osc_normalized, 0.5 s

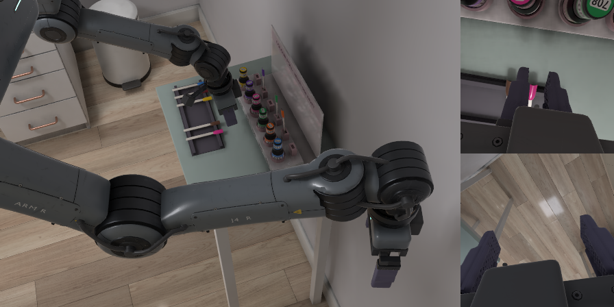R 640 -178 356, 0 0 -100, 0 -100 0, 94. L 345 358 62, 12 6 -99, 33 -95 -1, 21. Base. Camera 492 -605 1162, -10 60 -79, 100 7 -7

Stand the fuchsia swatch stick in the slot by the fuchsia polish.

[0.000, 0.000, 0.000, 0.000, 0.000, 0.000, -1.00, -0.081, -0.014, -0.123, -0.187, 0.498, -0.010, 0.56, 0.000, 0.000, 0.000]
